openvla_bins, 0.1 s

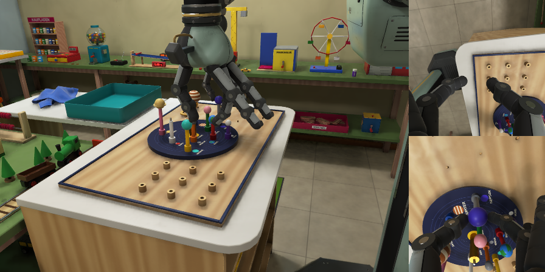R 47 -131 1084, 6 92 38, 78 19 -60, 26, tips 0 -21 144, 23 89 140, 0 23 146, -23 78 145. L 1 -36 544, 3 92 40, -86 -18 48, 27, tips 0 23 145, 23 -103 129, 0 -22 146, -23 -103 129. Base. Camera 435, -3 -92 -40

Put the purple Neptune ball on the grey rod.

128 121 125 128 128 128 74 128 125 129 128 133 125 128 130 128 128 137 123 128 128 128 128 128 128 57 128 128 128 128 128 128 128 128 128 128 128 128 128 128 128
